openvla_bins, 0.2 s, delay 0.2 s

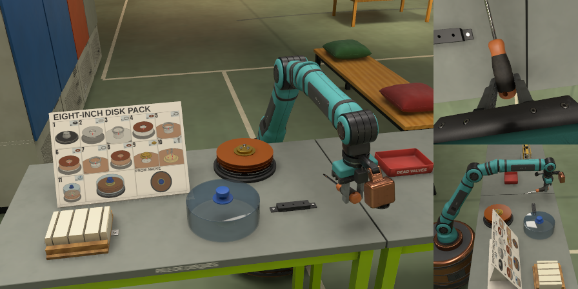R 381 145 1238, 11 84 53, 96 -23 17, 33. Base. Camera 814, -3 -88 -47

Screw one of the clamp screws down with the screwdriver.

106 97 142 107 125 105 3 128 128 128
